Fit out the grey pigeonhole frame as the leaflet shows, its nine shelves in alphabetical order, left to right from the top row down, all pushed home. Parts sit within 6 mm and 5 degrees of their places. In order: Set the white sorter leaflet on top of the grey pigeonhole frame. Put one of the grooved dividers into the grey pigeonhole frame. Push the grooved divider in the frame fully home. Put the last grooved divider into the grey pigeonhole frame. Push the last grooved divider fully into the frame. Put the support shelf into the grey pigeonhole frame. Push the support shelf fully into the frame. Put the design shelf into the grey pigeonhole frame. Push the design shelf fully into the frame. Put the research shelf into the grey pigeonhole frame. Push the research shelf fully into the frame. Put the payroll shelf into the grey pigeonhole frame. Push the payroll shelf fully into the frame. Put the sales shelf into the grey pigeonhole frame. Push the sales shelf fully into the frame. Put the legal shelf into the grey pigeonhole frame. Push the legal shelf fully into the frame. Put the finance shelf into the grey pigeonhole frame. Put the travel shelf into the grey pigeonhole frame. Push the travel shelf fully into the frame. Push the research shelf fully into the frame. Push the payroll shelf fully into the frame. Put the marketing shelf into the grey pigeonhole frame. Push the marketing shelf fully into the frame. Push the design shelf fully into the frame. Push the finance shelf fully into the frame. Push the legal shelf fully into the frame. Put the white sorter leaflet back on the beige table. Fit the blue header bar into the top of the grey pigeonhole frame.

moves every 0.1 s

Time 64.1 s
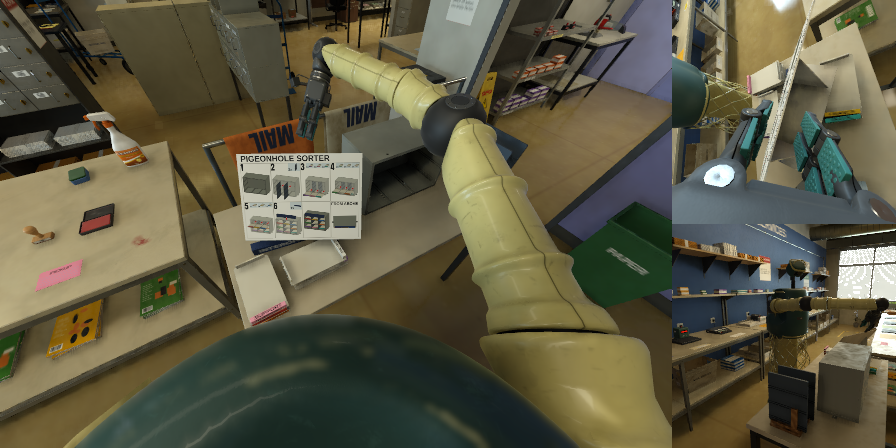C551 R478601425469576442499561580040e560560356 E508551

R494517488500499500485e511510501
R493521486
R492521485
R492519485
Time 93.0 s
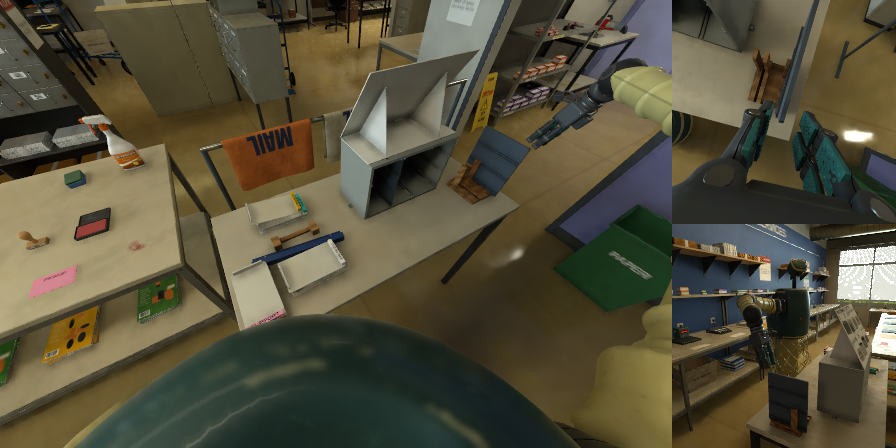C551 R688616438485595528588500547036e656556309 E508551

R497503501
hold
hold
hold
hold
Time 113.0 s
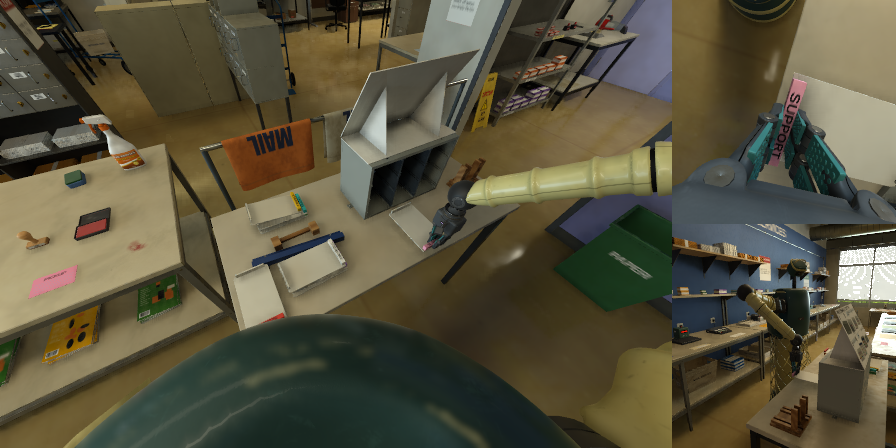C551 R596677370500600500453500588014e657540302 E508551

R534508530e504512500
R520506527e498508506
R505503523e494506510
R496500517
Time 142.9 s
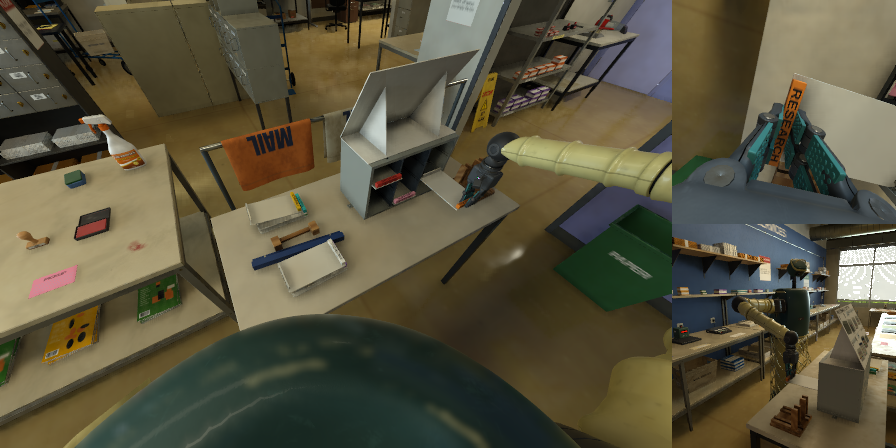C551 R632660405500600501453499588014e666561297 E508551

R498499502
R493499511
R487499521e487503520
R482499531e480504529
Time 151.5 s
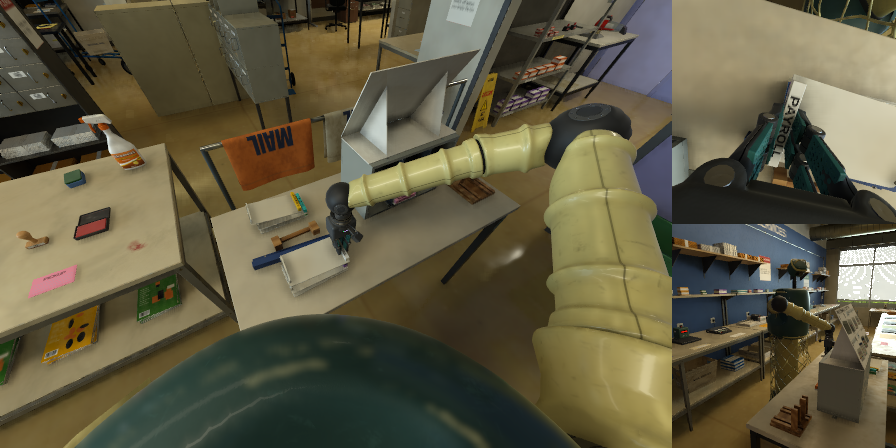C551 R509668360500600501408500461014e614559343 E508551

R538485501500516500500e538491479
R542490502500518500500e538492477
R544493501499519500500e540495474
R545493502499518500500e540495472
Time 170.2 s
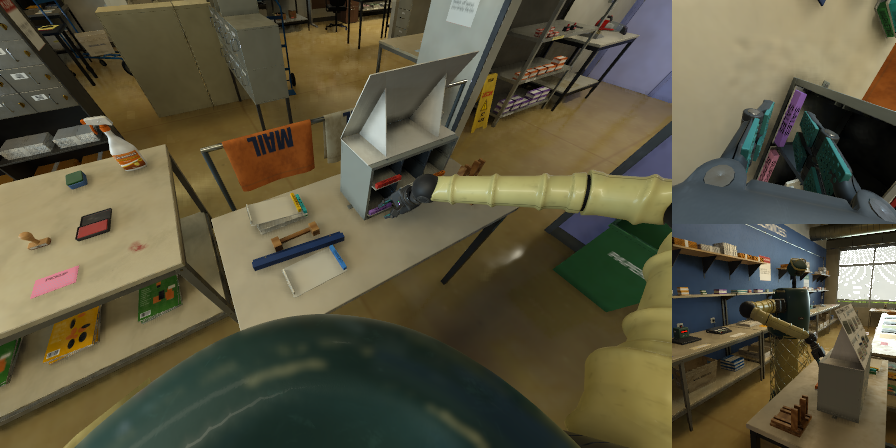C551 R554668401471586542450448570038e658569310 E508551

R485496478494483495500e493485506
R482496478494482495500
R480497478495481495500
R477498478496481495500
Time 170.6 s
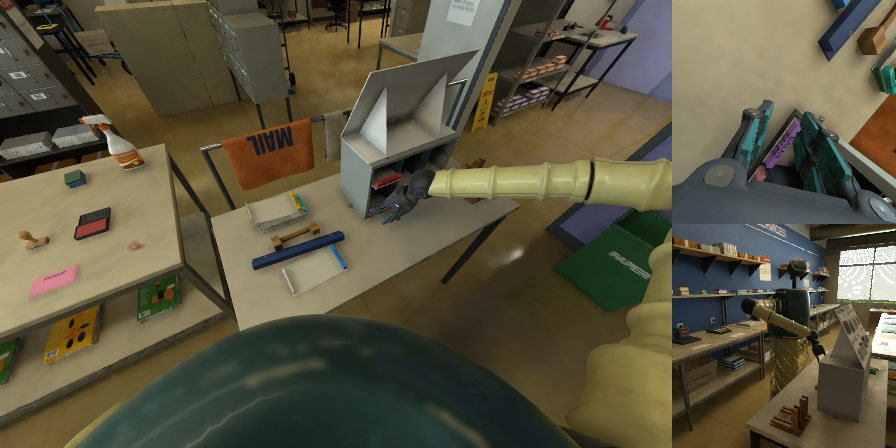C551 R547666392468590528430457557038e654562313 E508551

R475498479496482495500e485493515
R473499478496482494500e483495517
R472498477496482494500e481494518
R472498478497482494500e478493519
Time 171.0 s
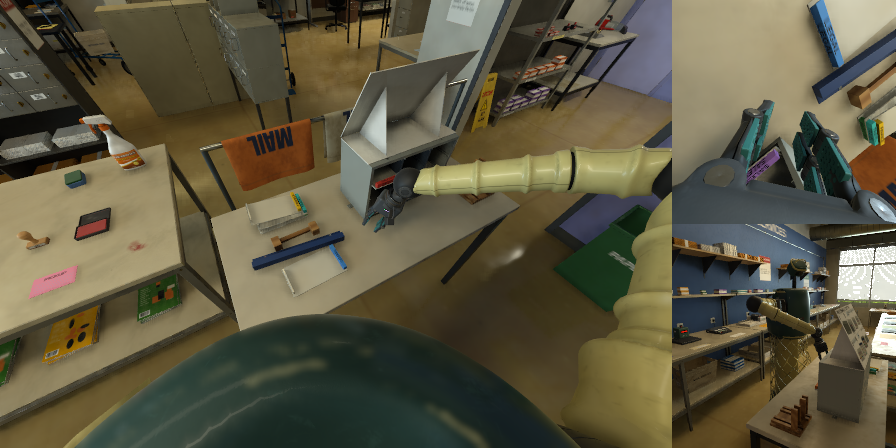C551 R537665383469594516415466540038e647559320 E508551

R472499479498483494500e476493520
R472500480498483494500e475493520
R473500481498482494500e474494520
R475501482499482493500e472495520
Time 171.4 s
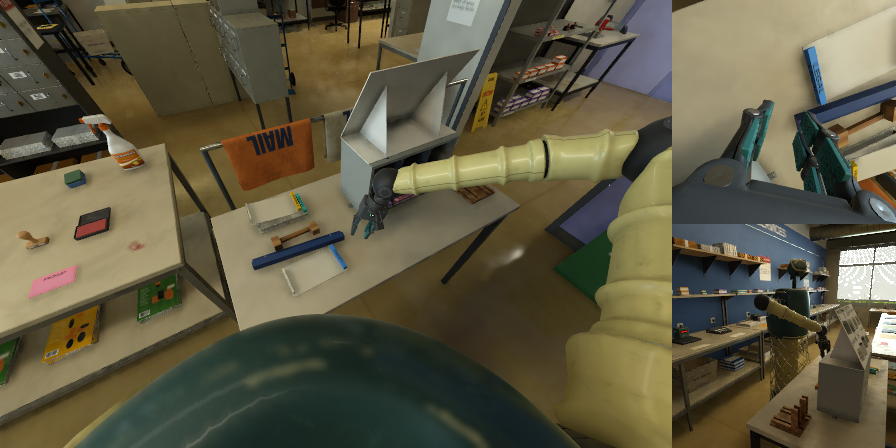C551 R525665374476597505405475517038e636556329 E508551

R476502484499483493500e471495520
R478503485500483494500e471495518
R479503487500482494500e472495517
R482504488501482493500e472496516
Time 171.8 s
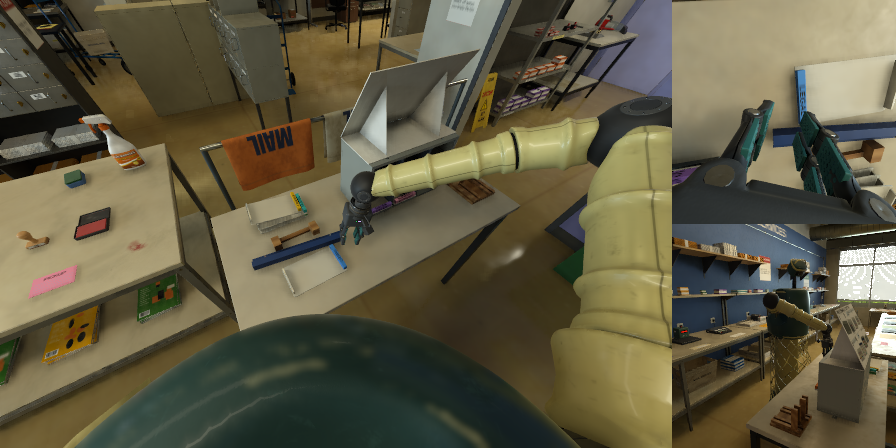C551 R514666366486599499402486487038e624553337 E508551

R483505489501483494500
R484507490502483494500
R486508492502483494500
R489510493502486495500e479501510
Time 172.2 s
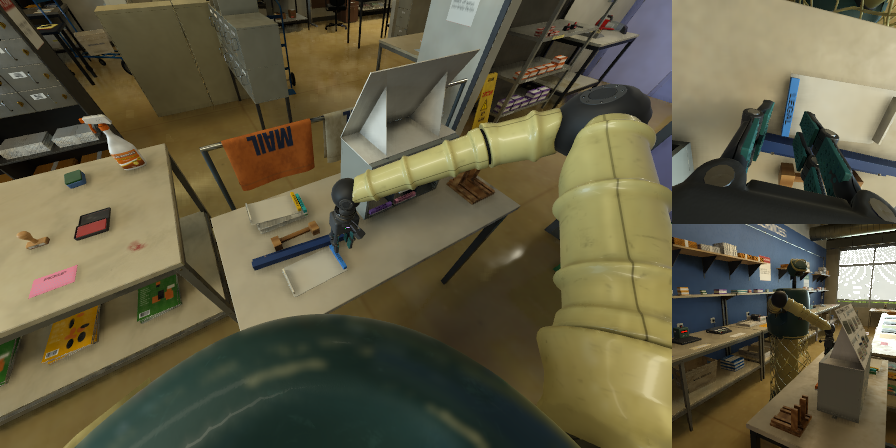C551 R507669362496600499408496461038e611551343 E508551

R493512496502490497500e484506508
R497512497501494498500e491505505
R499510499e495504503
R499507499e497506502
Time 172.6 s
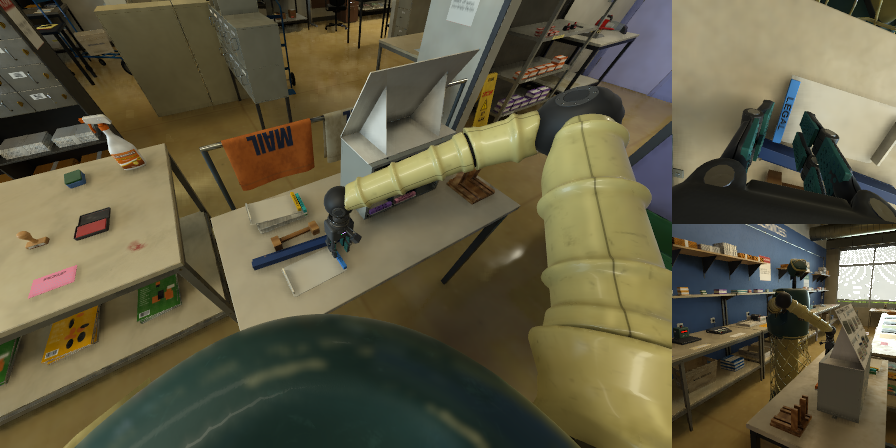C551 R505674361500600501412500452038e606554346 E508551

R499504500
hold
hold
hold
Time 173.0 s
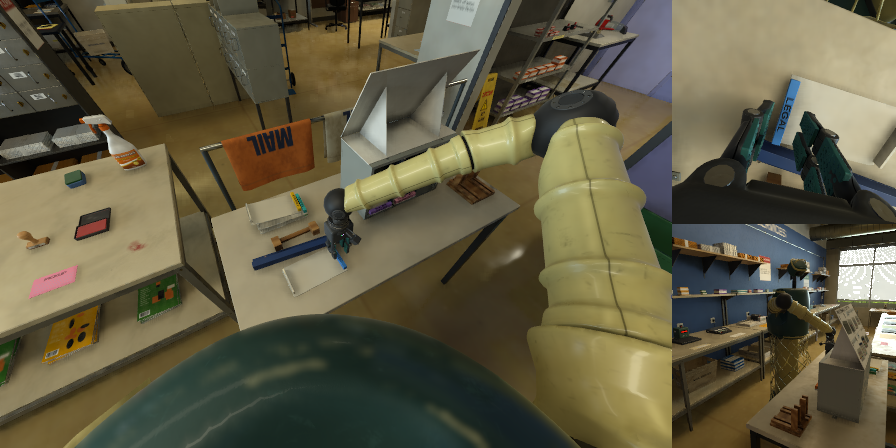C551 R505676361500600501412500452038e606555346 E508551

R499510500
R499521500500500500493
R500522500e495515504
R500517500e497513503
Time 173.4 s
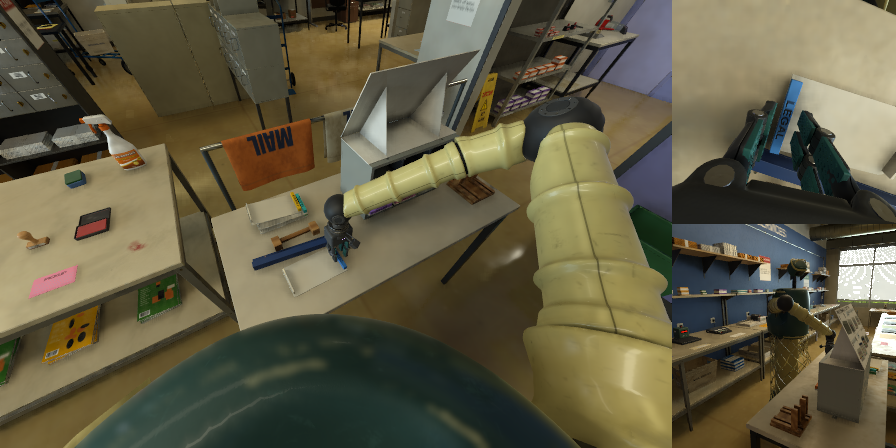C551 R505682361500600500412500452031e605559347 E508551

R500514499e498511502
R500513499e497508502
R500508500e498505501
Re500502500
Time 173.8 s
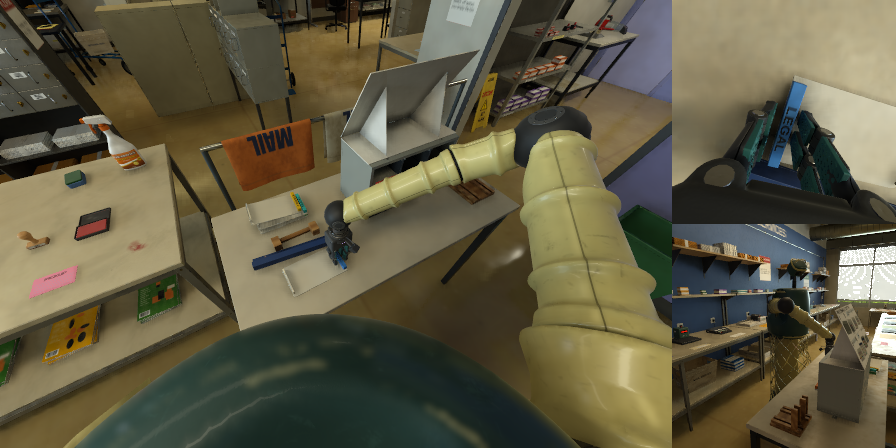C551 R505688361500600500412500452031e604562348 E508551

hold
R500500500500500500469
hold
hold
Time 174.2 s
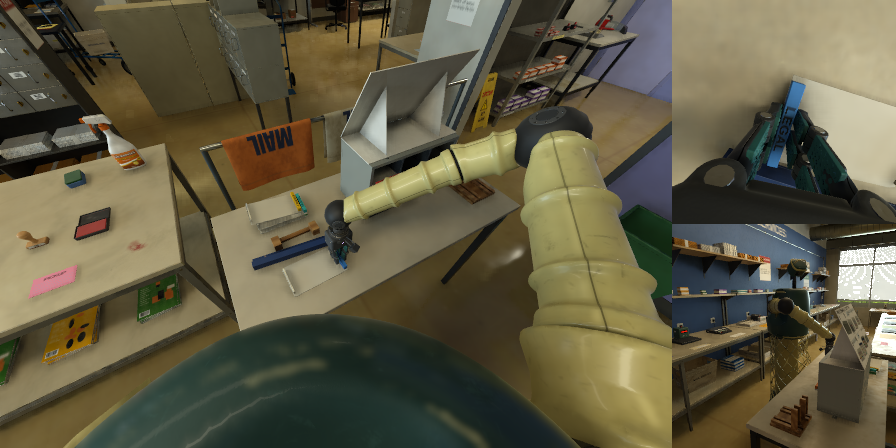C551 R505687361500600500412500452014e604562348 E508551

hold
hold
hold
R501488500
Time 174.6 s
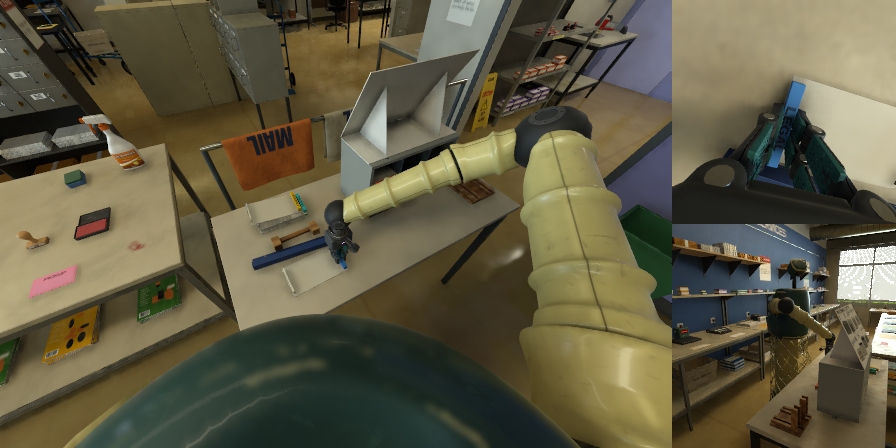C551 R505687361500600500412500452014e604562348 E508551

R505477500500502500500e511484494
R519472500500507500500e523482488
R535473501500512500500e536481481
R545476503500516501500e545481475
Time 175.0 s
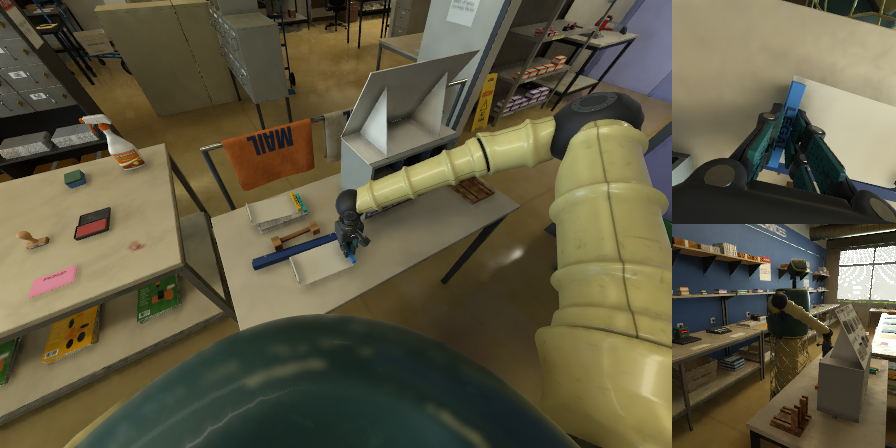C551 R516675361500600501407500464014e613554343 E508551

R549480503499517500500e545485473
R551482504499517500500e545488470
R551483505500517500500e543488468
R552484505500517500500e542490466
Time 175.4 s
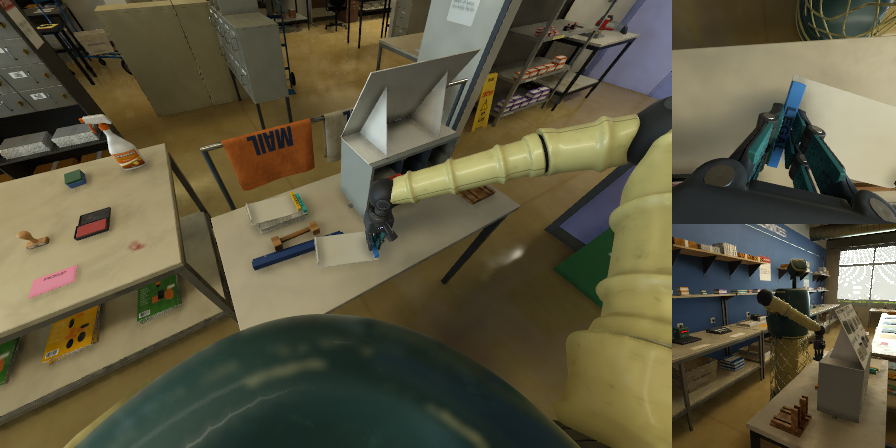C551 R536668363499600501401500486014e633548329 E508551

R552485506499516500500e539494466
R552486507499516500500e537495465
R552486508500516499500e534495465
R551485509500516499500e533496464
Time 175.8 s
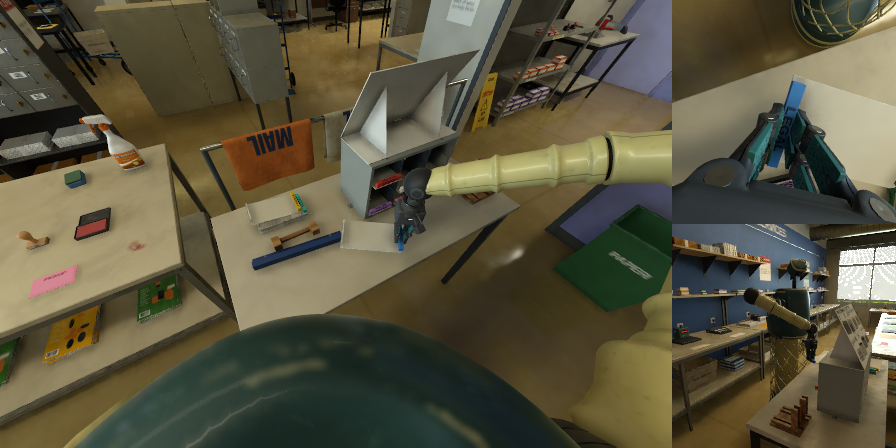C551 R562661366500600501401500514014e650546313 E508551

R551485510500516500500e529497465
R551486511500516500500e526498466
R551487511500516500500e524500467
R551486512500516499500e521500469
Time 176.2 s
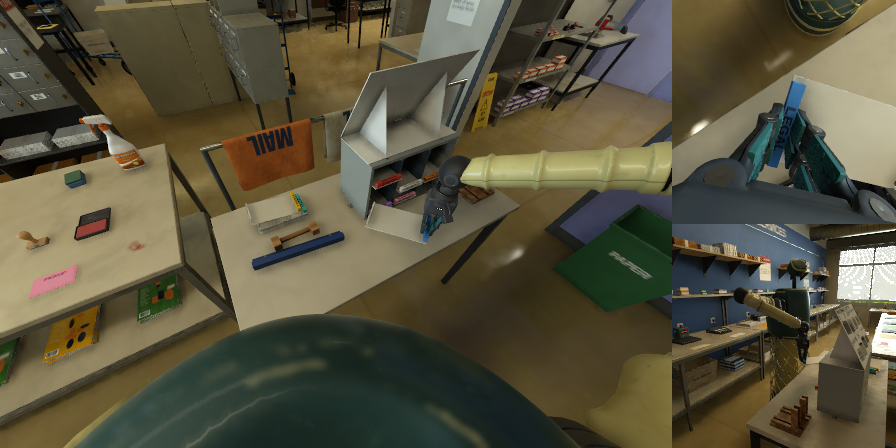C551 R582656370499600501407499535014e662545298 E508551

R550485513500516499500e518500472
R550486514500516500500e515502475
R550486515500517500500e513501477
R549486517500517500500e510501481
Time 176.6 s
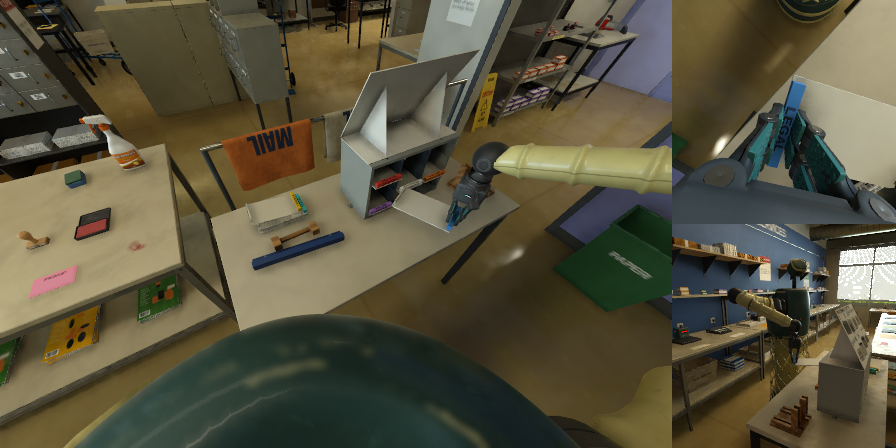C551 R604650376499600500419499558014e670546286 E508551

R548485519500517499500e508501485
R547485521500518499500
R545486523501518499500
R541486527501518500500
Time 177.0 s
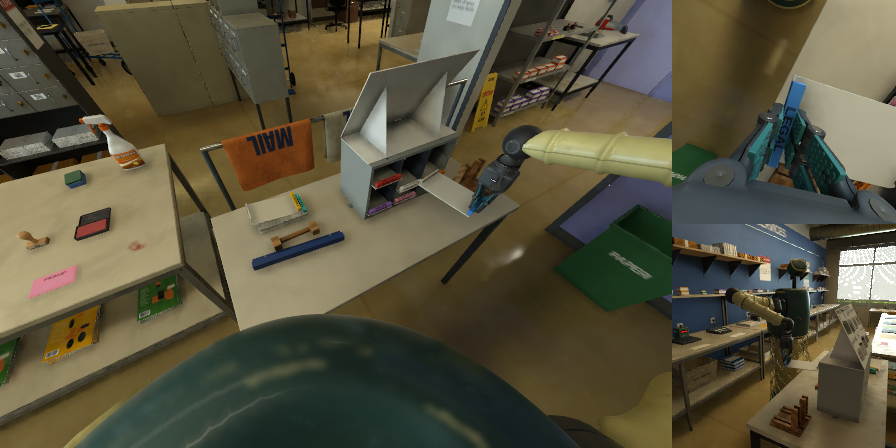C551 R628643386500600500440499580014e672546281 E508551

R534487529500516500500
R518491529500511499500e492499515
R503495526501507499500
R495497519
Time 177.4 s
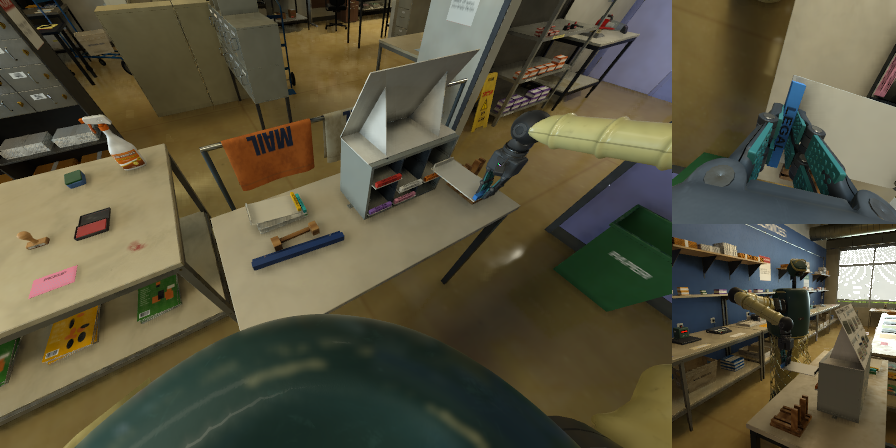C551 R635640398500600500454500589014e668545287 E508551

R494498511
R495498506
R497499504
hold
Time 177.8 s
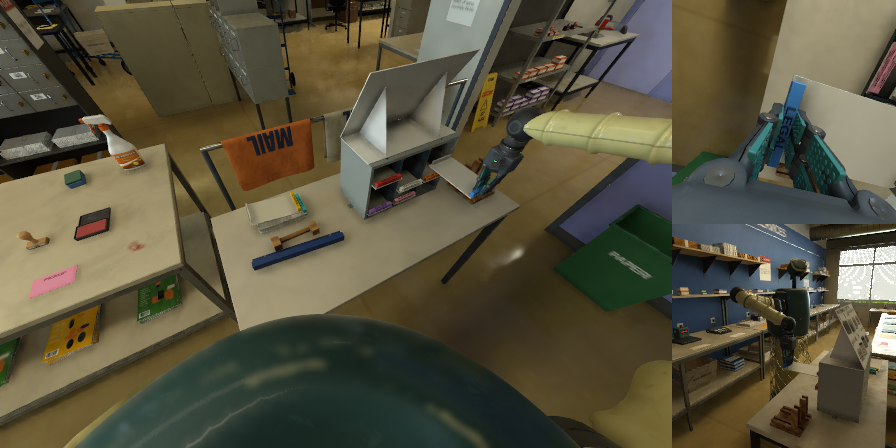C551 R634640401500600501453499588014e666544291 E508551

hold
hold
hold
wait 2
R497499503
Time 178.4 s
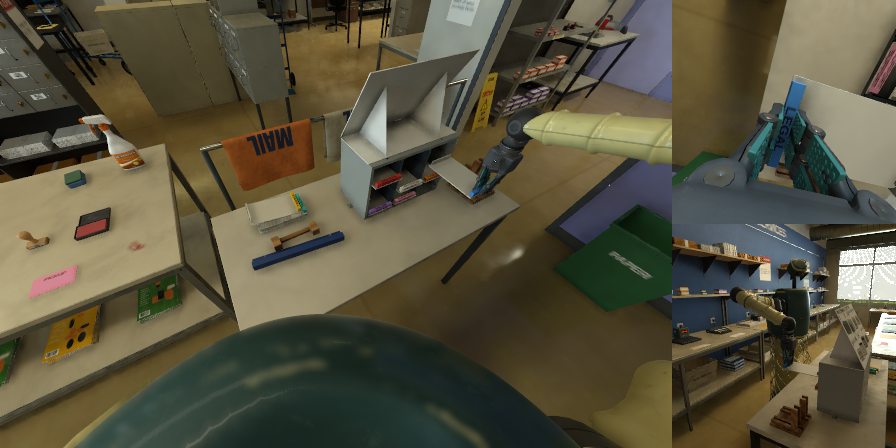C551 R634640401500600501453499588014e666544291 E508551

R494499507
R493499509
R494499509
R497499505
